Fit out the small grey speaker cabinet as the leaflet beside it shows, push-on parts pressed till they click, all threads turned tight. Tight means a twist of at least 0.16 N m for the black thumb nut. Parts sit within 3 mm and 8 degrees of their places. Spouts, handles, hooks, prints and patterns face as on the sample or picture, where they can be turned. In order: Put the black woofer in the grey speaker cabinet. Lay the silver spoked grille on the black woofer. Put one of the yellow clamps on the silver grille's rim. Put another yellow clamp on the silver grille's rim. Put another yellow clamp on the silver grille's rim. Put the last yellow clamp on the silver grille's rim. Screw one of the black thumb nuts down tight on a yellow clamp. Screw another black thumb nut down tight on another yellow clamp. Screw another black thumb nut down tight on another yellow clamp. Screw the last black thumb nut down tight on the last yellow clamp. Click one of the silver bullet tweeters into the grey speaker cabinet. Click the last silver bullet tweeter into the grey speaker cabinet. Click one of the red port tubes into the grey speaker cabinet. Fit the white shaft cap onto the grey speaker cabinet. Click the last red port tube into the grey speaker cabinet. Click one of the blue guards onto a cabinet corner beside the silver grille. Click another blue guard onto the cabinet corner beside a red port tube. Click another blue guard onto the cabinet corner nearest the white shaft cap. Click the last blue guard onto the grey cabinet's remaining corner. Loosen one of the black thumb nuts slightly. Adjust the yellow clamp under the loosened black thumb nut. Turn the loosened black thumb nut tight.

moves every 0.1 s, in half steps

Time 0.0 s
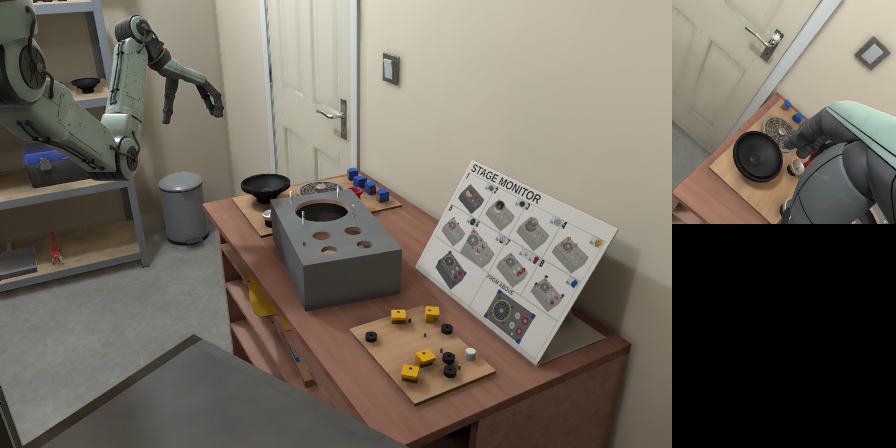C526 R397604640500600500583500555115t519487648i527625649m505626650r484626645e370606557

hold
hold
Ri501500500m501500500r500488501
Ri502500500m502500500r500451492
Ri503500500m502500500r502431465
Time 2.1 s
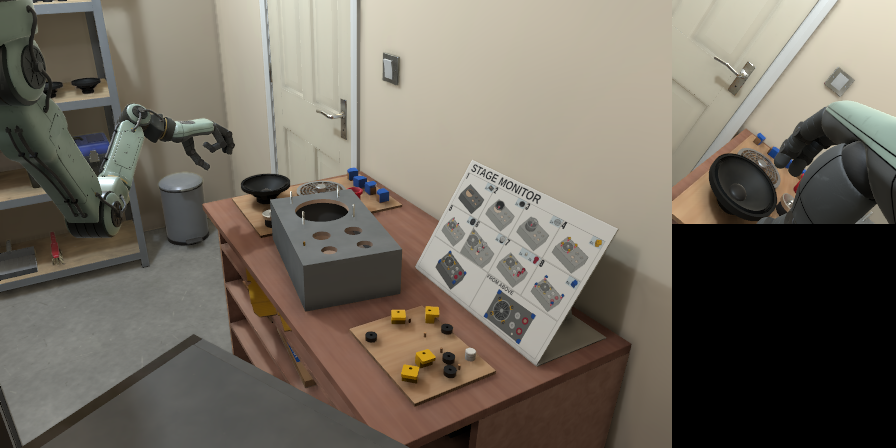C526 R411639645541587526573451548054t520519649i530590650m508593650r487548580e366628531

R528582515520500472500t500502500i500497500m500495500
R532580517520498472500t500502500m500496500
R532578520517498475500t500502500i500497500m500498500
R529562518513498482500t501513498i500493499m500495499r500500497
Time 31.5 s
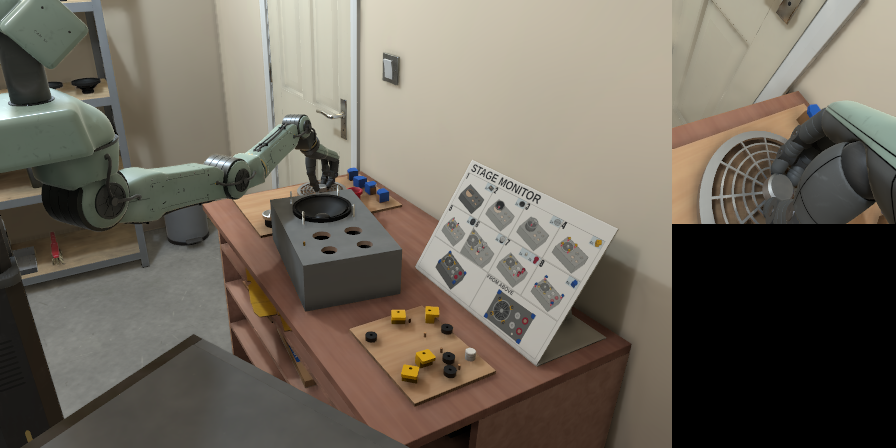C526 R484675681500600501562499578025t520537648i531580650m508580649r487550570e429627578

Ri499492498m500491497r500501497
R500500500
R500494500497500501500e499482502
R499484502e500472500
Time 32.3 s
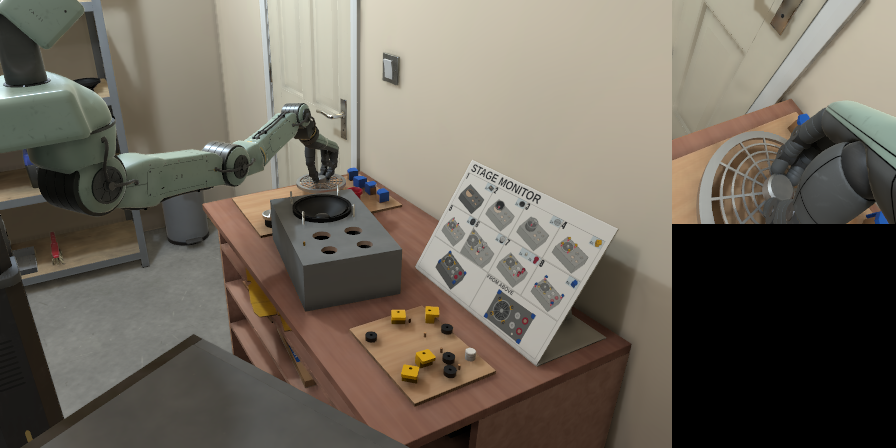C526 R484666681500600500562500578025t520537648i531580650m508580649r487551567e429618579

R500454500e500460500
R500458500e500460500
R500464500e500464500
R500468500e500468500
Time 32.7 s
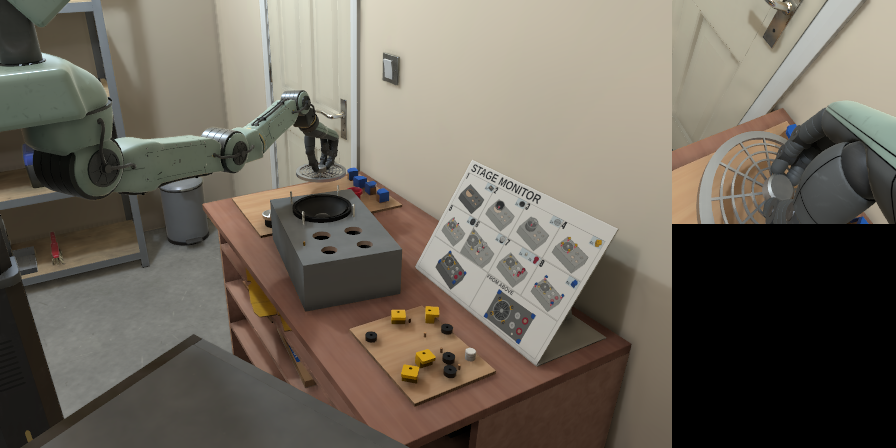C526 R484658681500600500562500578025t520537648i531580650m508580649r487551567e429610579

R500470500e498470499
R498468499e498470499
R498462499e500466500
R500464500e499464497
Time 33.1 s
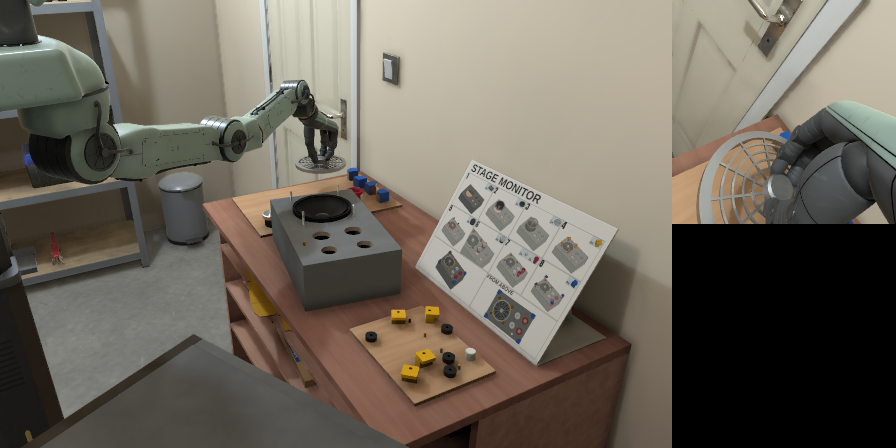C526 R484650681500600500562500578025t520537648i531580650m508580649r487551567e429603579

R501466498e500464500
R501462498e500462500
R500460500e500462500
R500462500e500464500
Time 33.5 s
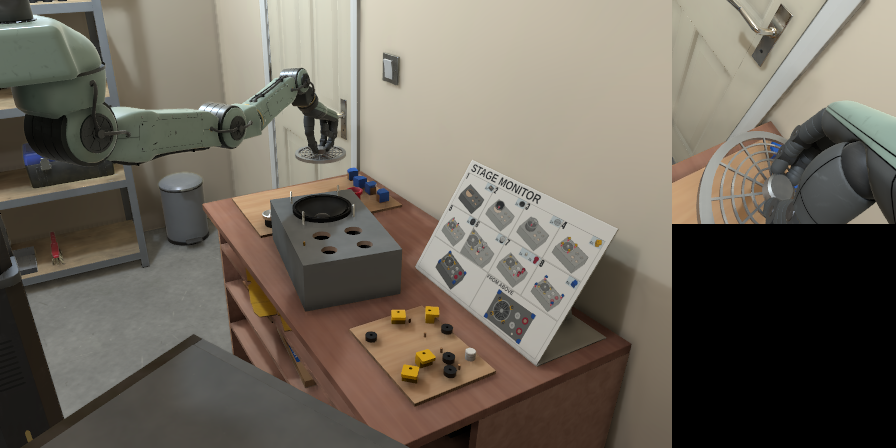C526 R484642681500600500562500578025t520537648i531580650m508580649r487551567e429594579

R500464500e500466500
R500470500e500468500
R500468500e498468499
R498466499e498468499
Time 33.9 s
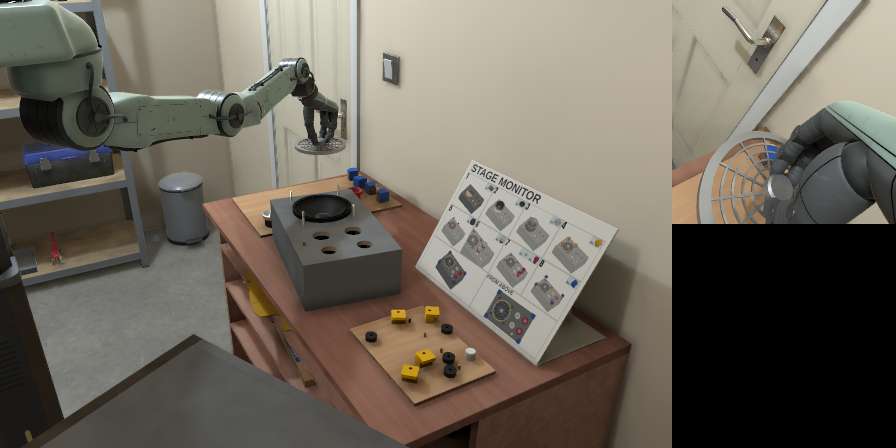C526 R484635682500600500562500578025t520537648i531580650m508580649r487551567e429587579

R498462499e500464500
R501462498e500462500
R501462498e500464500
R500462500e500464500
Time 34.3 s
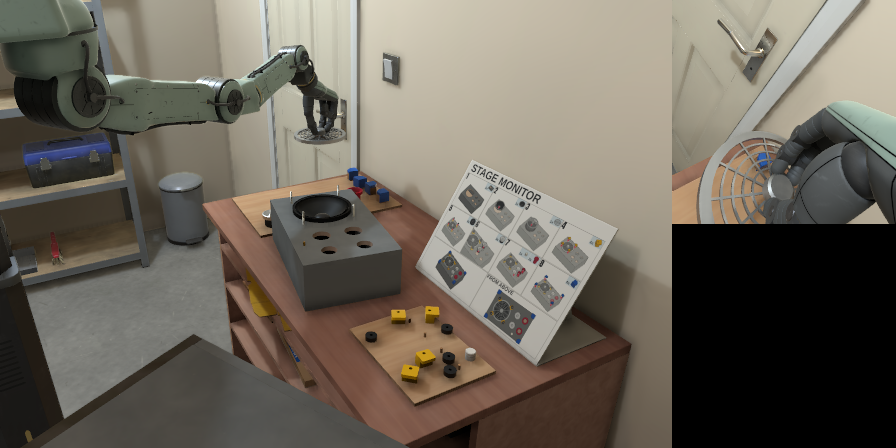C526 R484627681500600500562500578025t520537648i531580650m508580649r487551567e429579579

R500466500e500464500
R500462500e500464500
R500464500e500466500
R500468500e500470500
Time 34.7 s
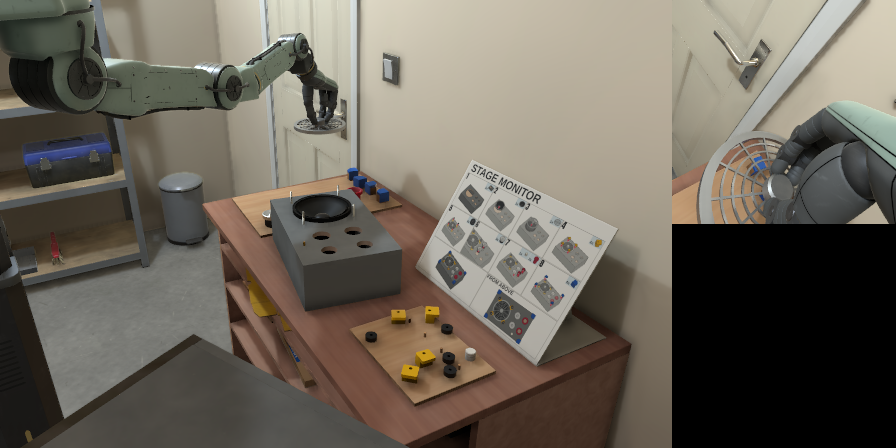C526 R484619681500600500562500578025t520537648i531580650m508580649r487551567e429571579

R500472500e498472499
R500472500e498472499
R498470499e498470499
R499466497e498466499
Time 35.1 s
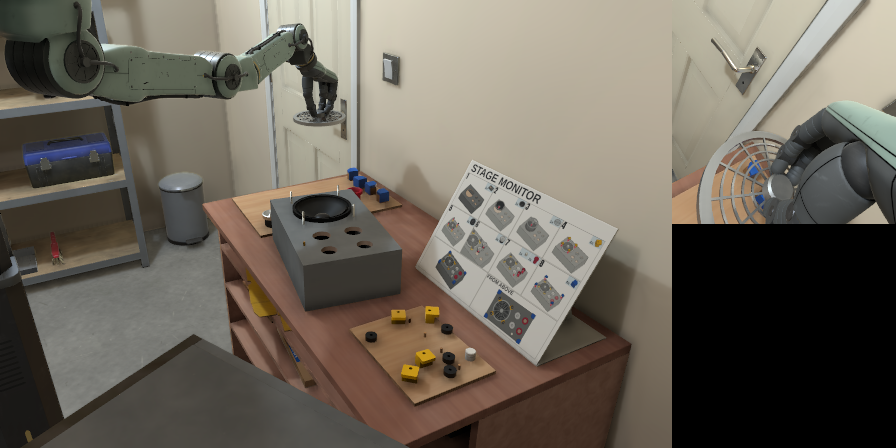C526 R484613681500600500562500578025t520537648i531580650m508580649r487551567e429565579

R501458498e500460500
R500460500e500460500
R500460500e500462500
R500464500e500464500
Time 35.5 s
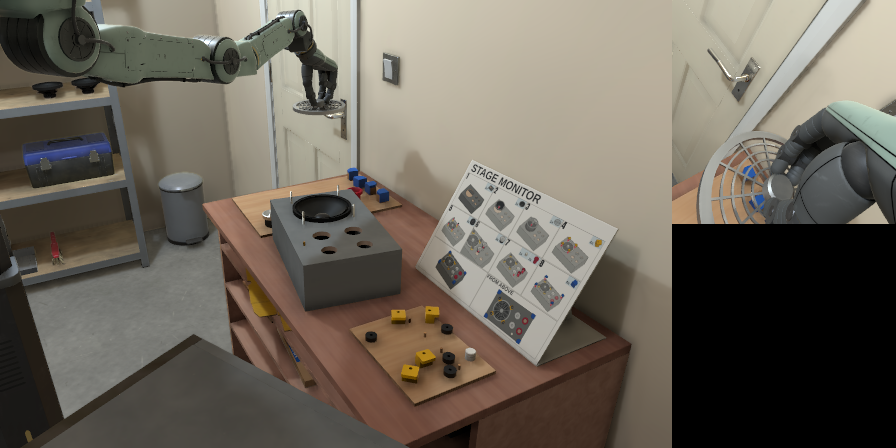C526 R484604681500600500562500578025t520537648i531580650m508580649r487551567e429557579

R500466500e500466500
R500466500e499466497
R501468498e498466499
R501474498e498466499
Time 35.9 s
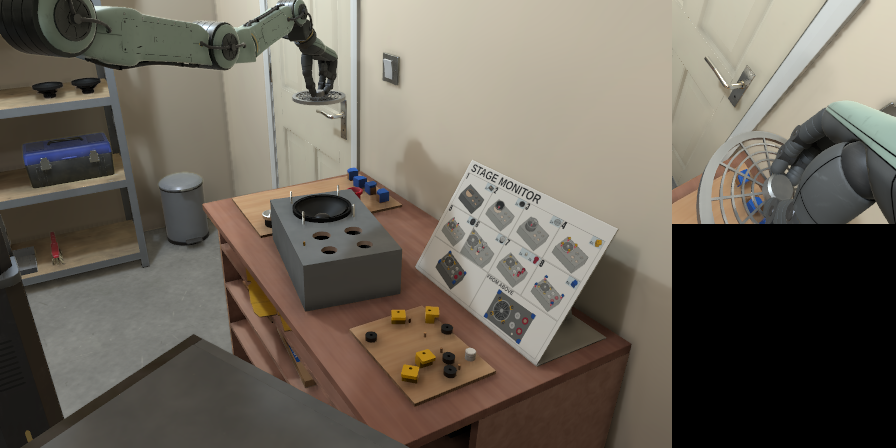C526 R484597681500600500562500578025t520537648i531580650m508580649r487551567e429549579

R498484499e498478499
R500492500e499490497
hold
hold
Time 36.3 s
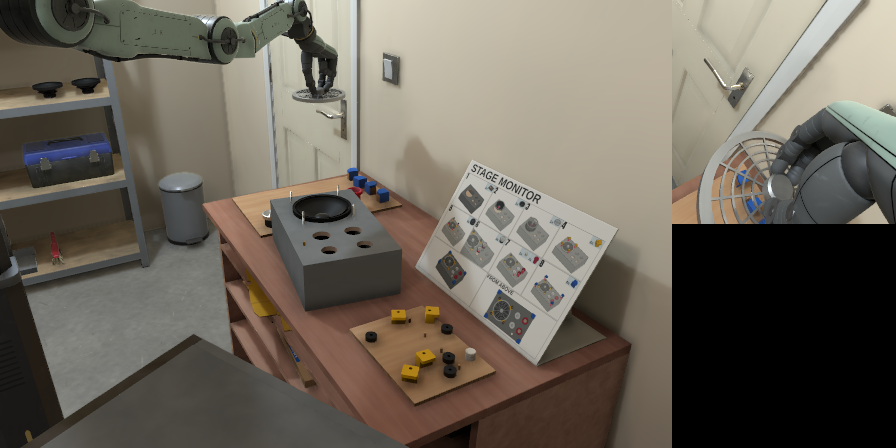C526 R484596681500600500562500578025t520537648i531580650m508580649r487551567e429546579

R500496500
hold
hold
R499494490
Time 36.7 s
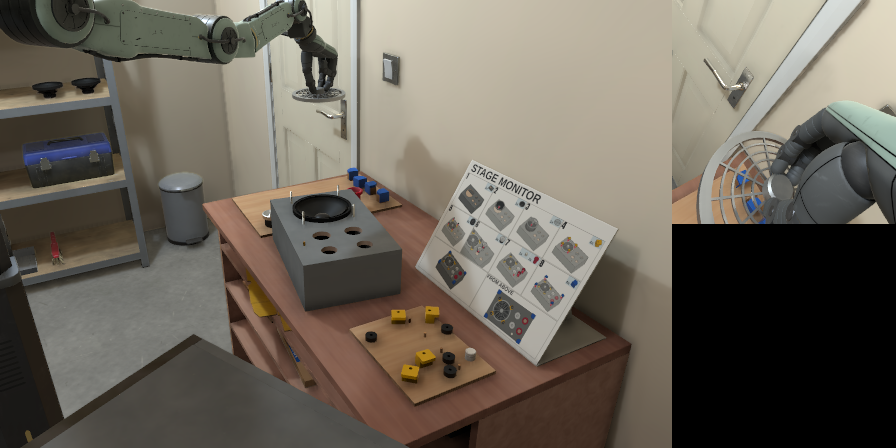C526 R484596681500600500562500578025t520537648i531580650m508580649r487551567e429546579

R499488478
R501492463500502500500
R502502452
R501508444500502500500
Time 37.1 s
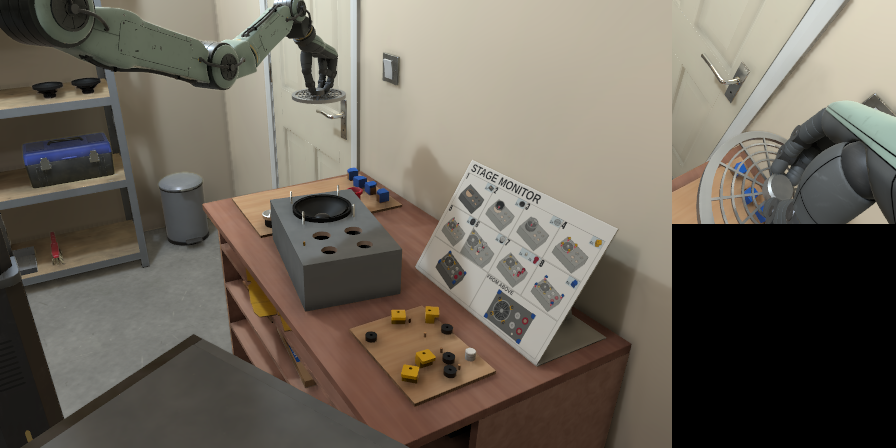C526 R484595673501600500563499578025t520537648i531580650m508580649r487551567e429559574

R501512437
R501520426499504502500
R502526417
R503530408497504501500
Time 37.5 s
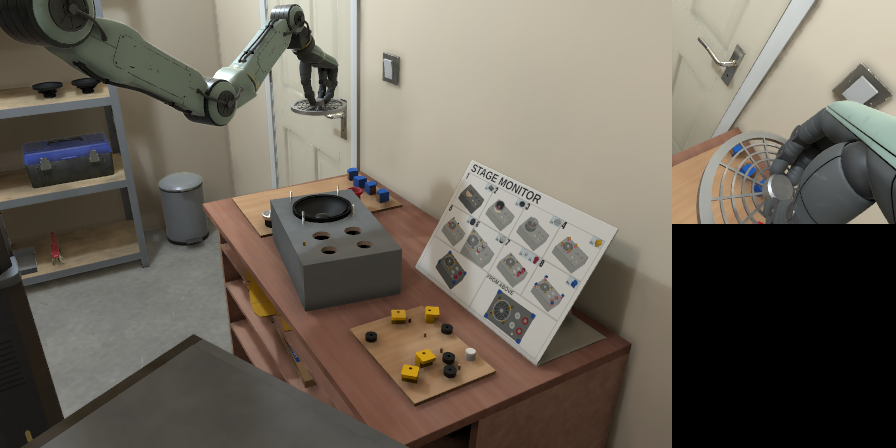C526 R484600656501600501565499576025t520537648i531580650m508580649r487551567e427576564

R504536402497506501500
R503540399499506502500
R502540401499504502500
R502542401497504501500
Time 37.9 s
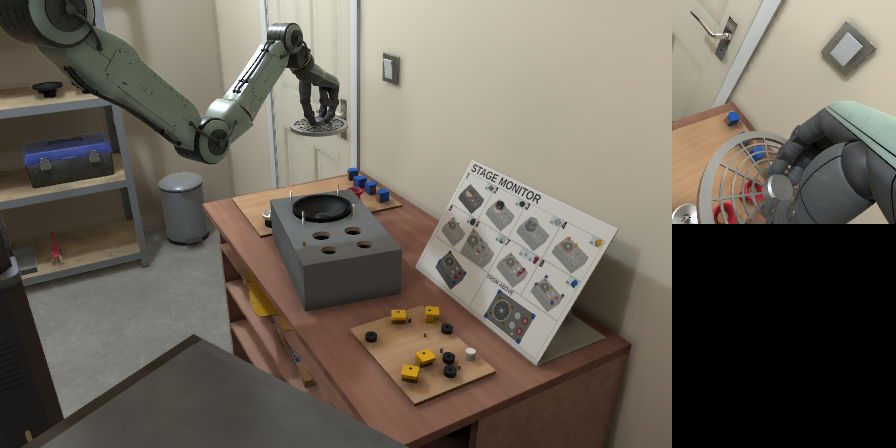C526 R485608634501600501568499573025t520537648i531580650m508580649r487551567e425593550

R504544402497506501500
R503544403497506501500
R502546405497506501500
R502548405499506502500
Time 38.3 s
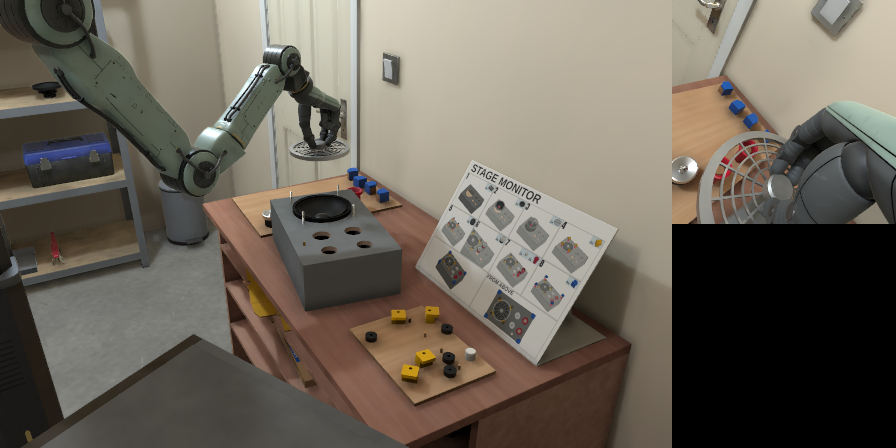C526 R485618613501600501571499570025t520537648i531580650m508580649r487551567e420605534

R502550405499504502500
R504552406497504501500
R502556412497506501500
R502564428
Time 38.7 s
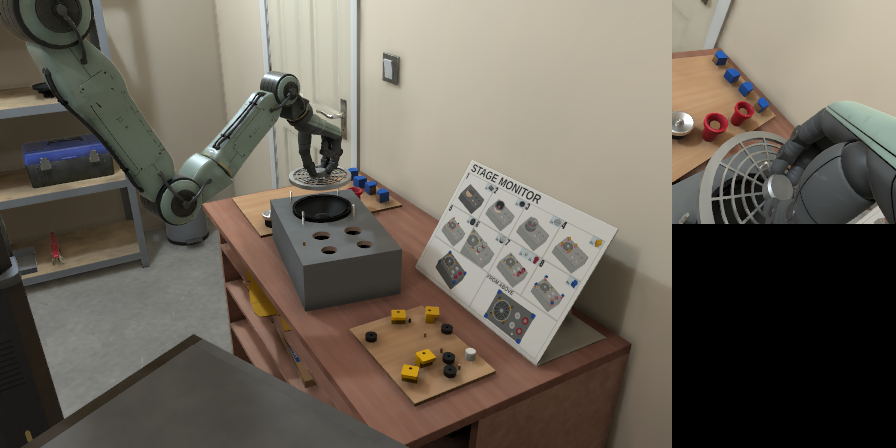C526 R486630593500600500574500568025t520537648i531580650m508580649r487551567e413613519

R500568446500504500500
R502558471
R501542491i499493498m499490496r500501500
R500522500
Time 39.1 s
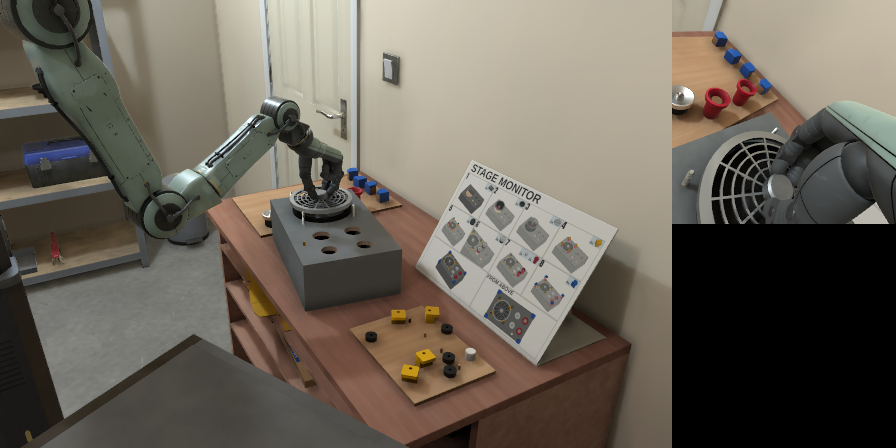C526 R486642588500600500575500567025t520537648i531580650m508580649r487551567e407617512

hold
hold
hold
hold
R503504502
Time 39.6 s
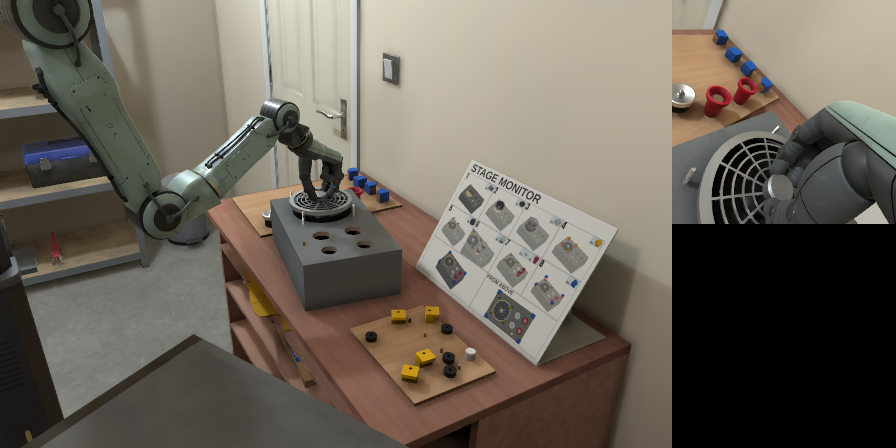C526 R486642588500600500575500567024t520537648i531580650m507580649r487552567e407617511

R505510503
R503512502
R500512500
R499512497
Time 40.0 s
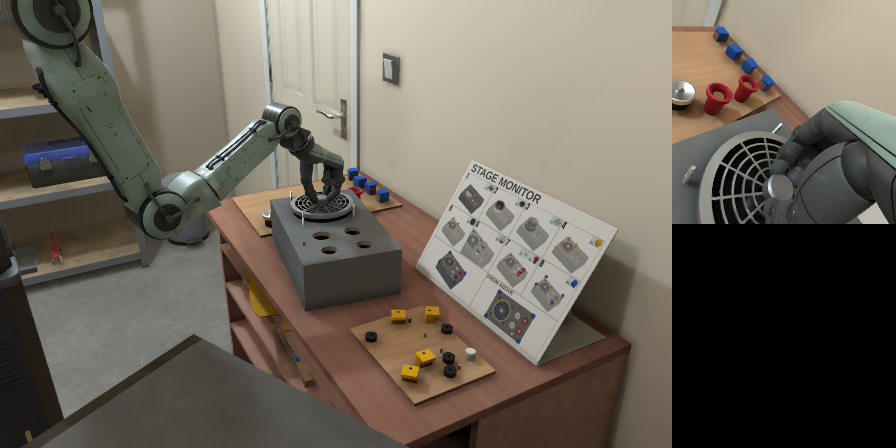C526 R487645588500600500575500567024t520537648i531580650m507580649r487552567e407617511

R498510499
R500506500
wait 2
Rt500508498i500496499m500495498
R500500500t500499500i500499500m500499500
Ri500501500m500501500
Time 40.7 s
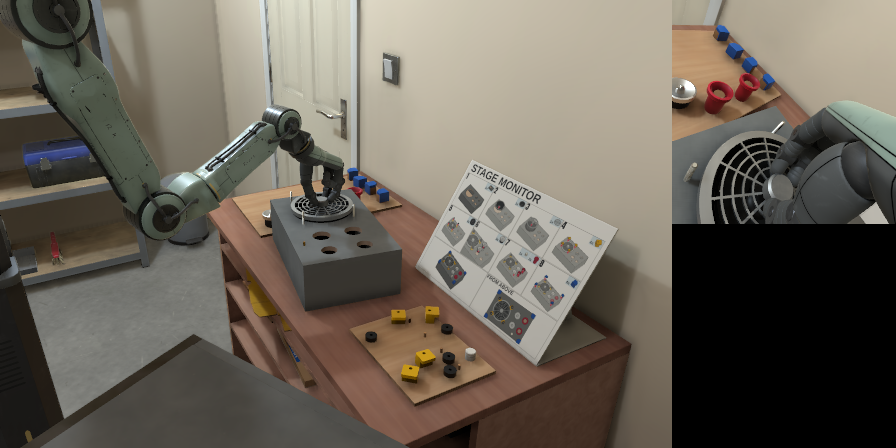C526 R487646588500600500575500567026t520536648i531580650m507580649r487552567e406617511

hold
Rt500500499i500501500m500501500
Rt500499500i500502500m500501500
Rt500495500i500506500m500505500r500500501
R500498500t500492501i500507500m500507500r500498505
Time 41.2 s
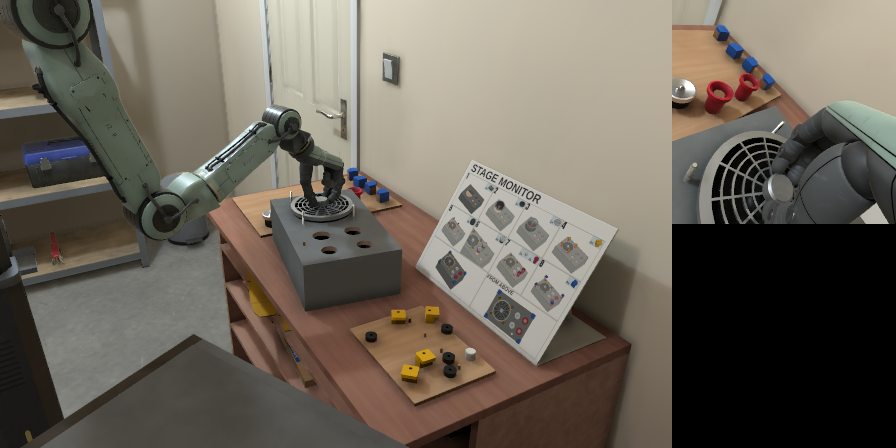C526 R487646588500600500575500567032t520533648i531584650m507583649r487552568e406617511

R500486500i500507500m501505500r500497508
R500472500i500502501m501501501r500497508
R500466500t499498500i500498500r500499506
R500472500i500497500r500500504
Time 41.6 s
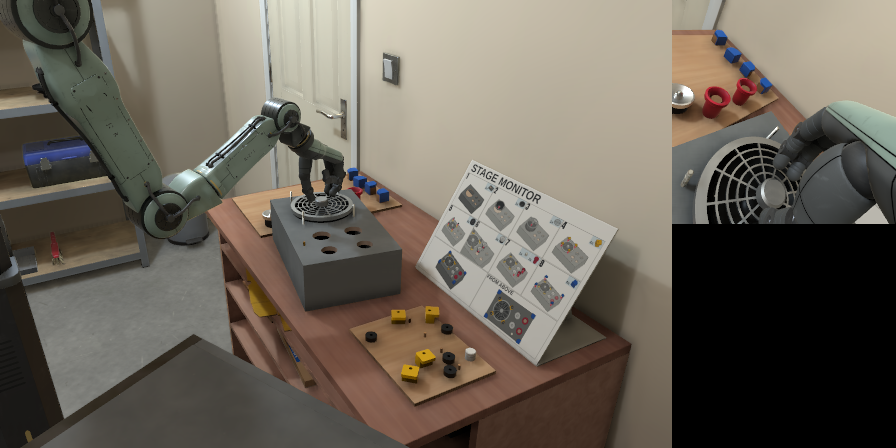C526 R486641588500600500575499567043t520526648i531589650m508588650r487548577e407617512

R500484500
hold
Rr500500501
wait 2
Rt500496501i499506501m499495497
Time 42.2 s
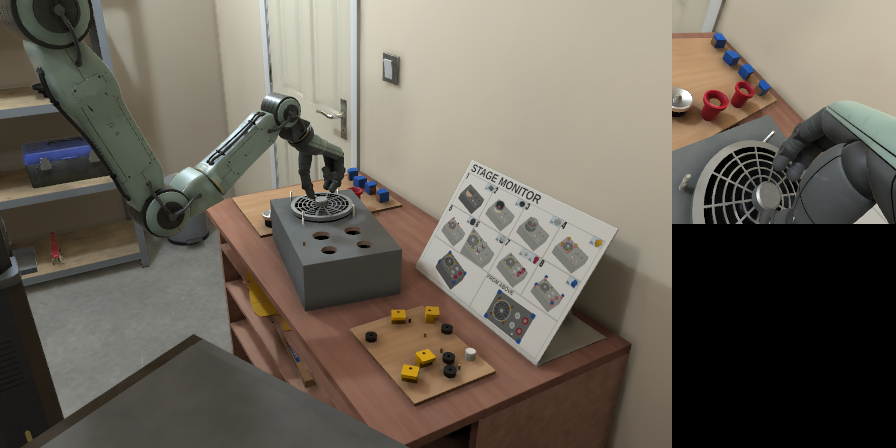C526 R486639588500600500575500567043t519526648i531587650m508587650r487548580e408617512

Rt500484503i496518503m498480484
Rt500471501i495530501m499468463
Rt501472499i492526498m500473454
Rt501478497i493518496m501487463
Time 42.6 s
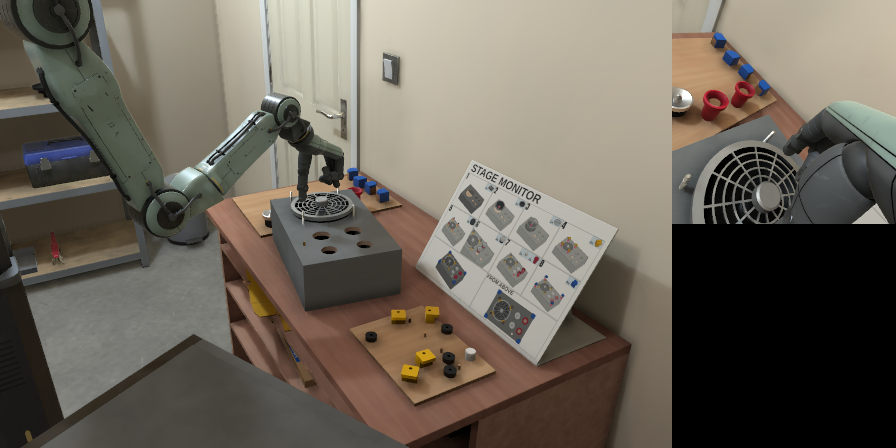C526 R486639588500600500575500567072t520495650i523619651m507553605r487548580e408617512

Ri495508497m501497481
Rm501499493
Rm500501495
hold
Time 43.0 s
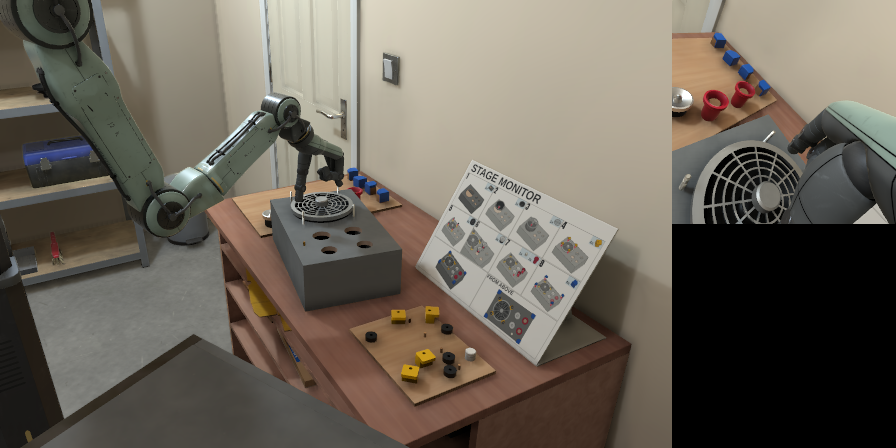C526 R486639588500600500575500567081t520487648i520622649m508552591r487548580e408617512

R501498498m500501498
R506488487502498501500
R514480473502494501500t499506501i499498500
R527482448500488500500t499509501i499494501
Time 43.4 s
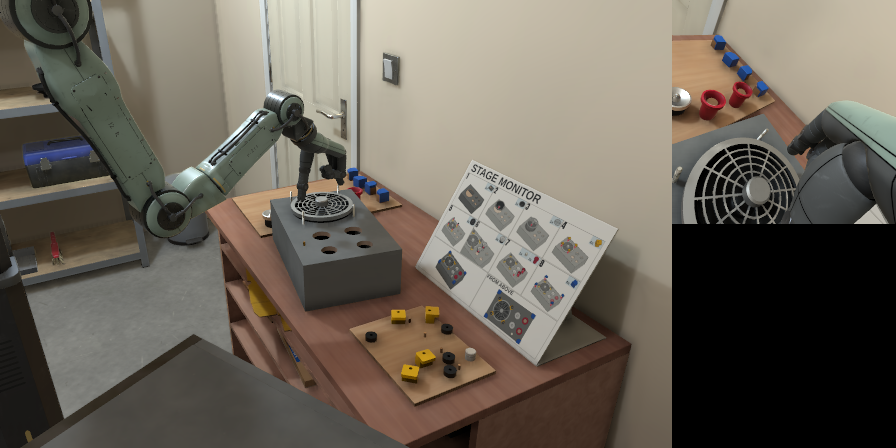C526 R489636584500600501572499569076t520491648i520619650m508553590r487548580e409617512

R536488426498484499500t500511501i500492500
R543496411499480502500t500511500i500494499
R547500409499478502500t500511500i500495499
R548506407500478500500t500510500i500495499
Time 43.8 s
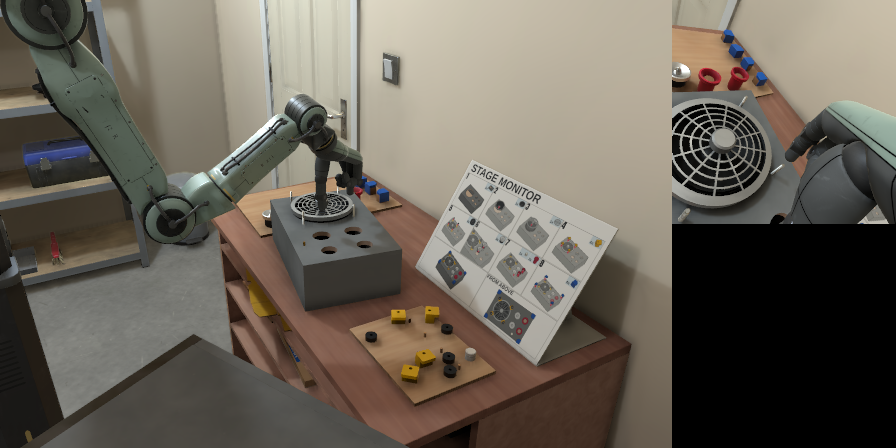C526 R498635565500600501561500579057t519505649i519609650m508553590r487548580e413616506

R547510409500478500500t500510500i500492500
R547514409497476501500t500511500i500490500
R546516411498476499500t500510500i500490500
R546518411500476500500t500509500i500490500
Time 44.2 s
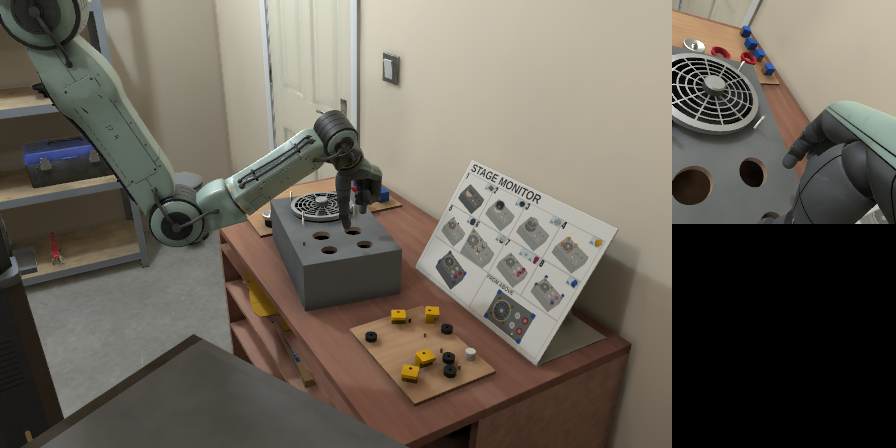C526 R508639545500600501545499589038t520518649i520597650m508553590r487548580e420615500

R546522411499474502500t500509500i500490500
R546526411497474501500t500498500i500499500
R544530412498476499500t500504499i500493499m500500498r500500499
R543534414498476499500t500499500i500498500m500500499r500499500
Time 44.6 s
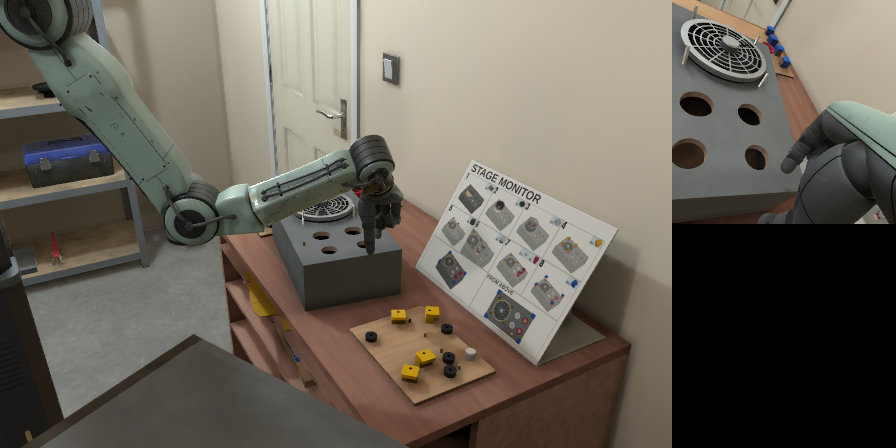C526 R518645525500600500527500596029t519523648i520589650m508552589r487548579e431610493

R541540415498476499500t500504500i500495500m500500501r500500501
R540548419498478499500t500504500i500496500m500500501r500501500
R537556424498480499500t501513498i501487498m500500497r500500497
R528564442498482499500t500501500i500499500m500501500r500500499
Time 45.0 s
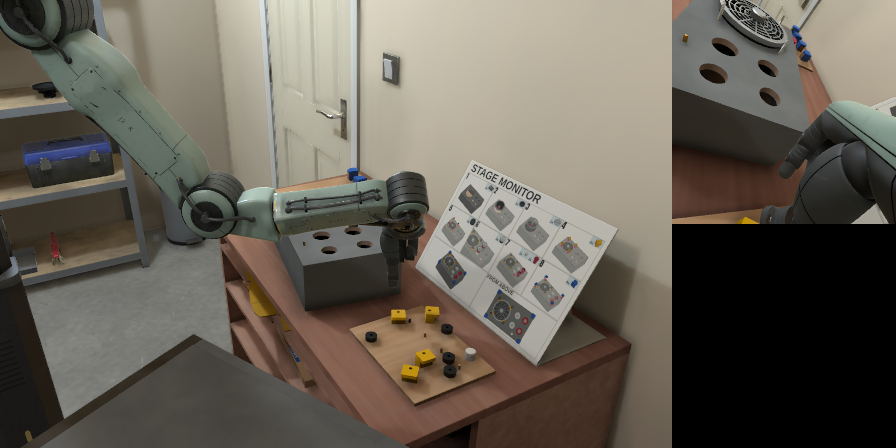C526 R527656508500600500510500599017t520531648i520580649m508552587r487548578e442603486

R520568460498484499500m500500501r500500501
R511558479498488499500i499506501
R504542493498492499500r500500501
R501524498
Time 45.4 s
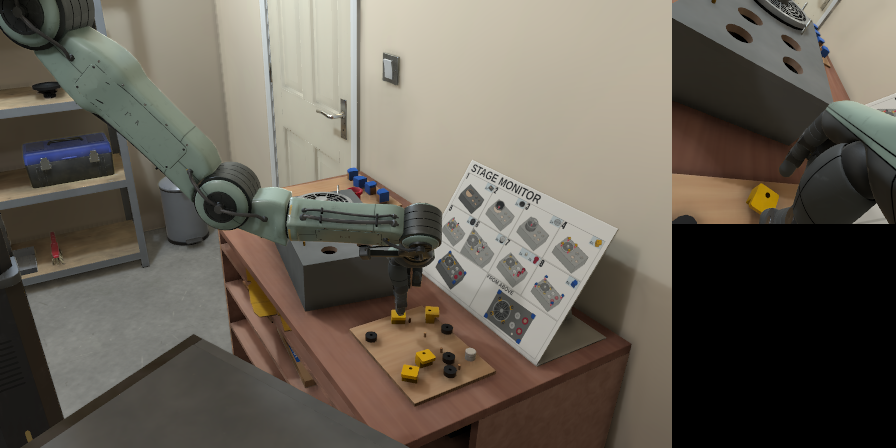C526 R529668504499600500502500600024t519526649i520586650m508552589r487549580e449598483

hold
R500500500
hold
hold
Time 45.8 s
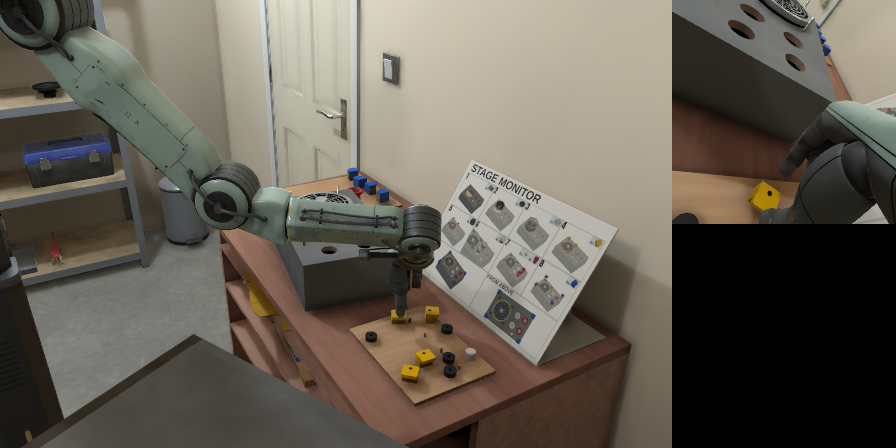C526 R529668504500600500502500600024t519526649i520586650m508552589r487548580e449598483

R500508500
R499518497
R499524497
R501524498501502498500t500502500i500498500
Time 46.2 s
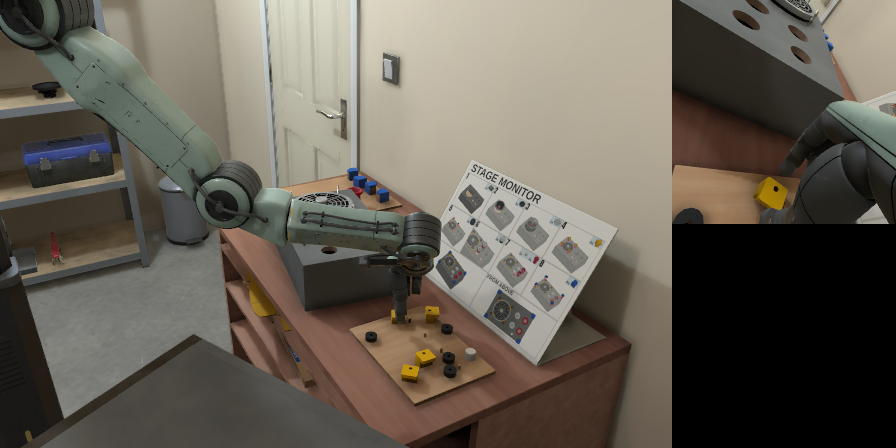C526 R529672503500600500502500600024t519526649i520586650m508552589r487548580e450597483

R500522500
R500518500t501507499i501493499m500500499r500500499
Rt500502500i500498500m500500501r500499500
R500502500500500500500t500504499i500495499m500501500r500500499
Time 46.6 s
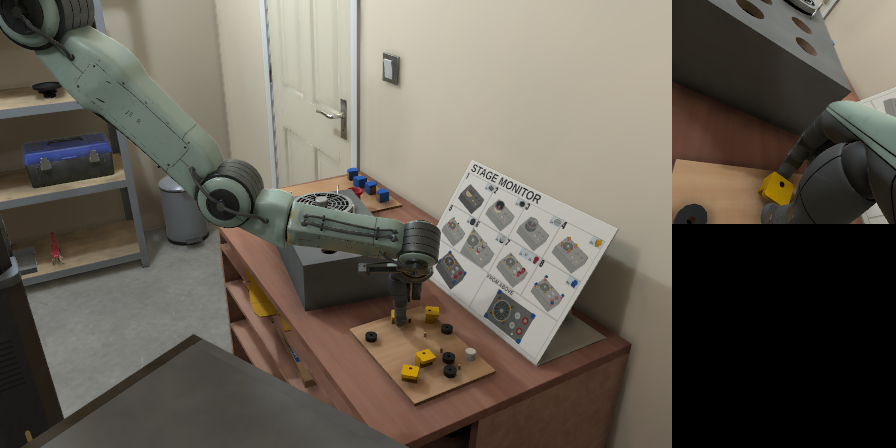C526 R529675503500600500503500600017t520531648i520582650m508552589r487548579e451596483

Rt500498500i500501500m500500501r500500501
Rt499502500i500497500
Rt499502501i500497501
R500500500
Rt500504500i500495500
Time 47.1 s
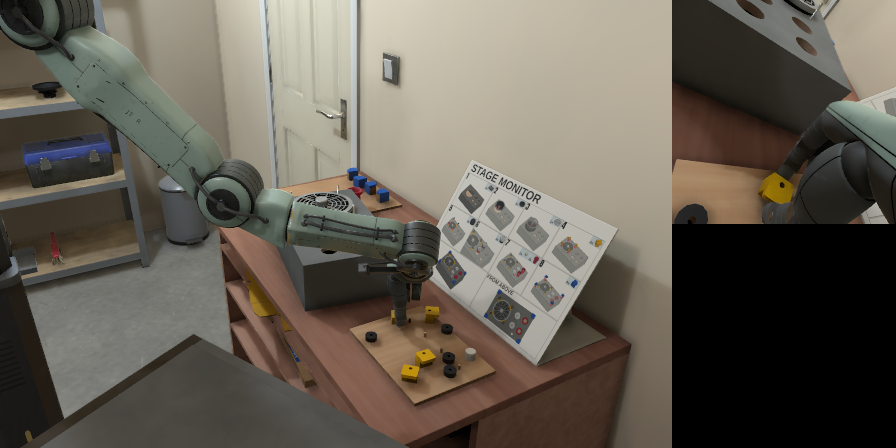C526 R529675503500600500503500600014t519532649i520579651m508552590r487548580e451596483

Rt500505500i500498500
Rt501505499i501494499m500500499r500500499
Rt501510497i502488496m500500496r500500496
Rt502515496i503483495
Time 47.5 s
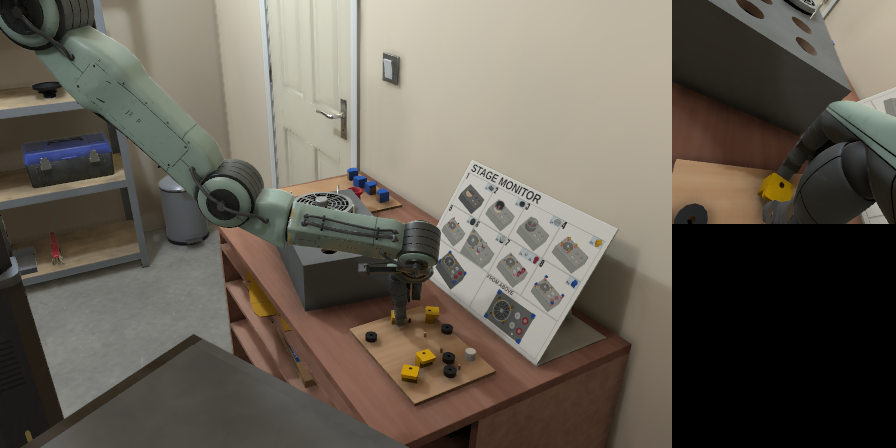C526 R529676503500600500503500600012t519534649i521576650m508552587r487548578e451596483

Rm500500496r500500496
Rt502516496m500500496r500500497
Rm500500496r500500497
Rm500500496r500500497
